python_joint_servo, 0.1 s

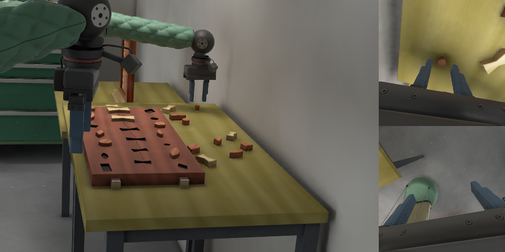R joints 95 89 -77 132 -77 103 -135, 493 -463 234, 0 0 -100, 0 -100 0, 110. L joints 82 71 -87 75 89 -84 -71, 785 740 12, 0 0 -100, -97 -26 0, 38. Torso joints 629. Base. Camera 605 -1499 568, 7 96 -28, 100 -5 8
right.servo_j([1.666, 1.545, -1.337, 2.308, -1.350, 1.805, -2.352])
right.gripper.move(0.110)
left.servo_j([1.426, 1.240, -1.526, 1.317, 1.550, -1.460, -1.234])
left.gripper.move(0.038)
torso.move(0.629)
base.move(0.000, 0.000, 0.000)

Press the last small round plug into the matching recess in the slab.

left.servo_j([1.405, 1.233, -1.528, 1.310, 1.542, -1.442, -1.233])
